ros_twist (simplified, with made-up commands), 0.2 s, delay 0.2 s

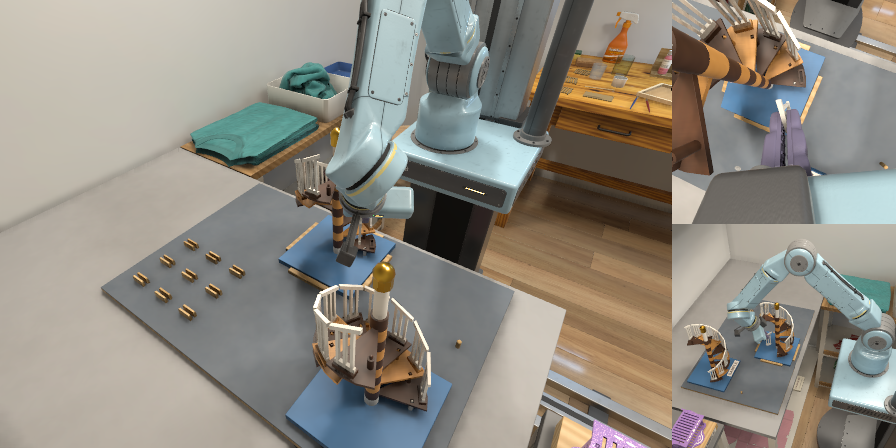R 501 24 163, -45 -30 -84, -53 85 -1, 3. Base. Camera 939 286 566, -63 -45 -64, -57 82 -1

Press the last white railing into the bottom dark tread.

twist: {linear: {x: -0.067, y: -0.012, z: -0.093}, angular: {x: -0.03, y: -0.01, z: -0.02}}
gripper: {position: 0.000}
cmd_vel: {linear: {x: 0.000, y: 0.000}, angular: {z: 0.00}}
